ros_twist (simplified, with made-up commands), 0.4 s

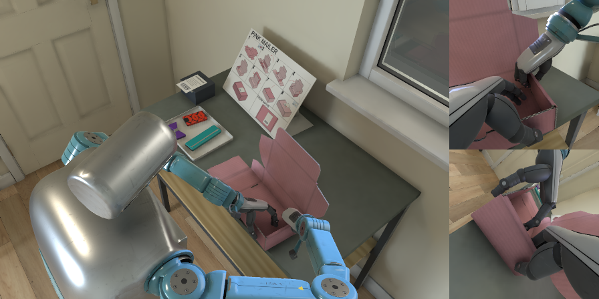R 539 -146 39, 35 -1 -94, 10 99 2, 3, tips 15 40 124, 21 58 125, 4 59 125. L 448 -90 47, -3 -51 -86, -100 5 0, 67, tips 15 -9 125, 21 -90 125, 2 -91 127. Base. Camera -59 -551 1173, 41 54 -74, 79 -61 0

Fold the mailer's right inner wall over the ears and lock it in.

right_twist: {linear: {x: 0.000, y: 0.000, z: 0.000}, angular: {x: 0.00, y: 0.00, z: 0.00}}
right_gripper: {position: 0.000}
right_thumb: {thumb_x: 0.000, thumb_y: 0.001, thumb_z: -0.003}
right_index: {index_x: 0.001, index_y: -0.002, index_z: -0.002}
right_middle: {middle_x: 0.001, middle_y: -0.003, middle_z: -0.002}
left_twist: {linear: {x: 0.026, y: 0.103, z: 0.110}, angular: {x: 0.16, y: -0.19, z: -0.60}}
left_gripper: {position: 0.096}
left_thumb: {thumb_x: 0.000, thumb_y: 0.033, thumb_z: -0.003}
left_index: {index_x: 0.000, index_y: -0.022, index_z: 0.000}
left_middle: {middle_x: 0.001, middle_y: -0.025, middle_z: -0.001}
cmd_vel: {linear: {x: 0.000, y: 0.000}, angular: {z: 0.000}}
